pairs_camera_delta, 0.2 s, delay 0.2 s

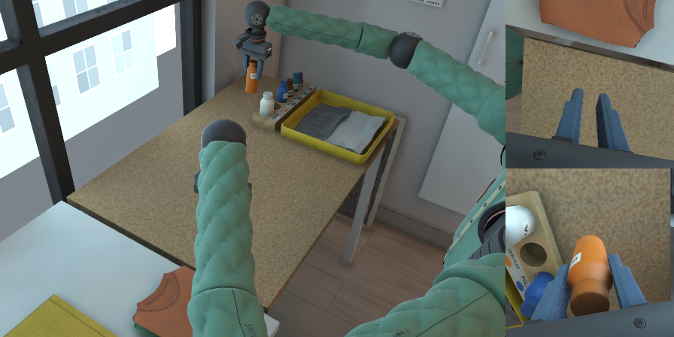R 0 -333 1634, -7 78 62, -85 -37 37, 41. L -66 115 997, -6 78 62, -85 -36 38, 16. Base. Camera 1661, 6 -78 -62

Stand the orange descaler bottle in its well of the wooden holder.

R: position x=+29 y=+14 z=-12 rotation rx=-0.1 ry=+0.1 rz=-0.1 grip=-3 | L: position x=+0 y=+0 z=+0 | base forward=+0 left=+0 turn_left=+0.0
